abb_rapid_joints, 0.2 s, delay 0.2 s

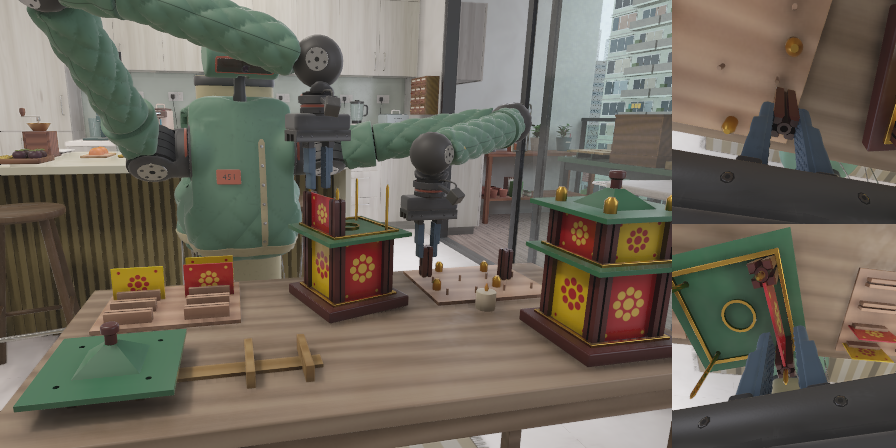R joints 132 16 -116 106 -53 71 58, 647 94 1000, 0 0 -100, 27 -96 0, 20. L joints 118 69 -118 128 97 -83 -126, 591 346 835, 0 0 -100, -5 -100 0, 20. Torso joints 460. Camera 1490 -108 1115, -94 26 -22, 27 96 1
T_ROB_R: MoveAbsJ [131.7,16.4,-115.7,106.1,-53.4,70.7,58.3], vmax, fine, tool0;
T_ROB_R: g_MoveTo 19.8;
T_ROB_L: MoveAbsJ [117.9,68.9,-117.5,128.2,96.6,-82.9,-126.1], vmax, fine, tool0;
T_ROB_L: g_MoveTo 20.5;
Set_torso [459.9];

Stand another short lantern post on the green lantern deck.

T_ROB_R: MoveAbsJ [131.5,25.1,-115.0,113.1,-57.1,72.7,43.5], vmax, fine, tool0;
T_ROB_L: MoveAbsJ [122.7,67.8,-114.1,127.2,103.0,-87.9,-125.0], vmax, fine, tool0;
T_ROB_L: g_MoveTo 0.5;
